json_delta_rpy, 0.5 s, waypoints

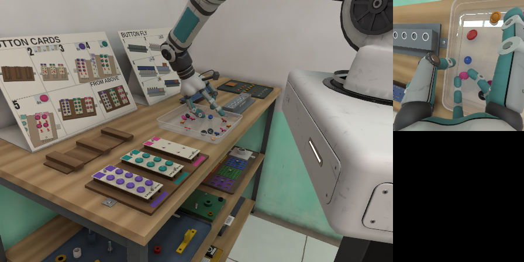R 336 -600 28, -49 -18 -85, 80 30 -52, 36, tips 0 -23 145, 106 -35 135, 18 21 146, -18 21 146, -106 -35 135. Base. Camera 264 410 393, 9 -91 -41, -99 -13 8

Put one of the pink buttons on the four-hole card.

{"arm": {"position": {"x": -0.1, "y": 0.2, "z": 19.1}, "grip": 0.20, "thumb": {"thumb_x": 0.0, "thumb_y": 0.5, "thumb_z": 0.0}, "index": {"index_x": -1.3, "index_y": 0.5, "index_z": 1.4}, "middle": {"middle_x": -3.5, "middle_y": -1.2, "middle_z": -0.8}, "ring": {"ring_x": 3.5, "ring_y": -1.6, "ring_z": -0.9}, "little": {"little_x": 2.6, "little_y": 0.5, "little_z": 1.9}}}
